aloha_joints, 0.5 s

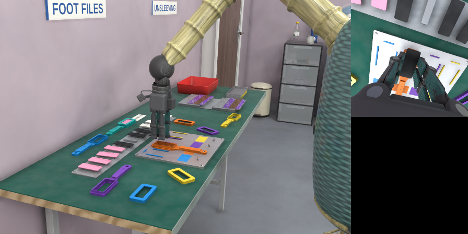R joints 132 15 26 106 -48 -41 40, 723 -116 61, 1 0 -100, 12 -99 0, 30. Torso joints 535. Camera 108 985 503, 43 -85 -29, -89 -46 3
[2.296, 0.268, 0.460, 1.851, -0.832, -0.723, 0.701, 0.27, 0.535]

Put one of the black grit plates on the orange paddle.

[2.295, 0.255, 0.434, 1.895, -0.851, -0.668, 0.729, 0.24, 0.535]
